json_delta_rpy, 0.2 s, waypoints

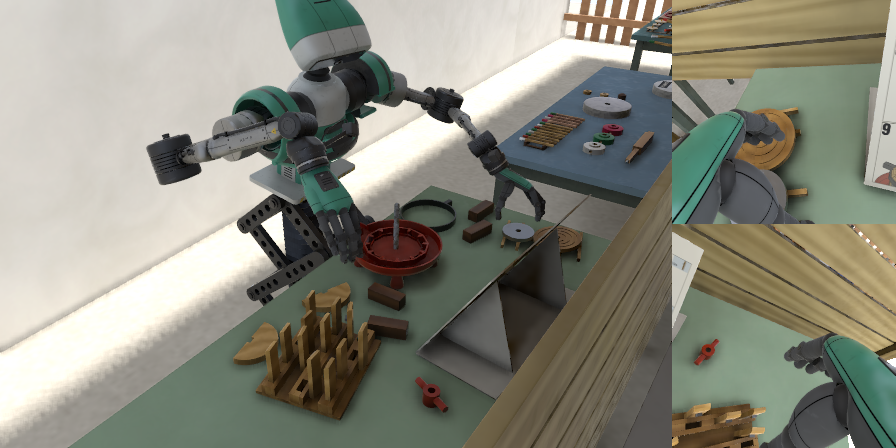R 482 -462 1106, 1 0 -100, 94 -34 1, 96, tips 15 -12 123, 21 106 124, 4 106 125, -13 107 122, -28 104 102. L 577 203 867, 19 -31 -93, -85 -53 0, 91, tips 16 3 123, 21 -100 124, 4 -106 123, -12 -113 118, -28 -108 100. Base. Camera 1064 -1177 1695, -54 66 -52, 78 62 -3

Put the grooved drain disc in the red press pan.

{"right": {"position": {"x": 0.4, "y": -0.3, "z": -0.4}}, "left": {"position": {"x": 13.5, "y": 14.1, "z": -10.3}, "rotation": {"roll": 0.0, "pitch": -0.7, "yaw": 3.0}, "grip": 1.00, "thumb": {"thumb_x": -1.0, "thumb_y": 29.0, "thumb_z": -12.0}, "index": {"index_x": 0.0, "index_y": -23.0, "index_z": -12.0}, "middle": {"middle_x": 0.0, "middle_y": -21.0, "middle_z": -12.0}, "ring": {"ring_x": 0.0, "ring_y": -14.0, "ring_z": -10.0}, "little": {"little_x": -2.0, "little_y": -13.0, "little_z": -11.0}}, "base": {"forward": -0.2, "left": -0.2, "turn_left": 0.0}}
